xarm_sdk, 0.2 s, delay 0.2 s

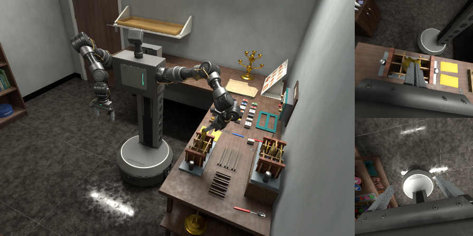R 455 -35 163, 0 0 -100, 0 -100 0, 110. L 377 639 232, -2 -60 -80, -100 7 -3, 2. Base. Camera 1433 819 1063, -77 -27 -58, -37 93 6
right.set_servo_cartesian([455.4, -35.1, 163.2, 180.0, 0.0, 0.0])
right.set_gripper_position(850)
left.set_servo_cartesian([377.1, 638.8, 232.5, -178.1, -37.2, -95.3])
left.set_gripper_position(17)
base.move(0.0, 0.0, 0.0)

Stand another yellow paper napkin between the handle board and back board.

right.set_servo_cartesian([455.5, -35.0, 163.2, 180.0, 0.0, 0.0])
left.set_servo_cartesian([377.2, 638.2, 195.7, -178.3, -36.4, -95.1])
left.set_gripper_position(41)
